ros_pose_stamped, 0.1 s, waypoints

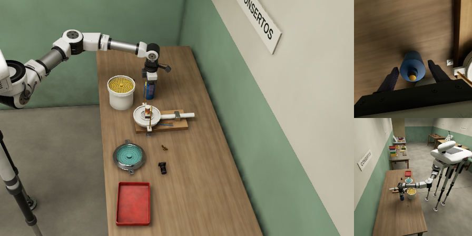R 867 10 70, 0 1 -100, -37 -93 -1, 76. Base. Camera 182 -1041 1200, 45 52 -73, 83 -54 13
pose: {position: {x: 0.8669, y: 0.0096, z: 0.0696}, orientation: {x: -0.983, y: 0.186, z: 0.000, w: 0.003}}
gripper: {position: 0.0763}
base: {forward: 0.0000, left: 0.0000, turn_left: 0.000}

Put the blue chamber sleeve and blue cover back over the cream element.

pose: {position: {x: 0.8673, y: 0.0092, z: 0.0705}, orientation: {x: -0.982, y: 0.186, z: 0.000, w: 0.003}}
gripper: {position: 0.0363}
base: {forward: 0.0001, left: 0.0001, turn_left: 0.000}
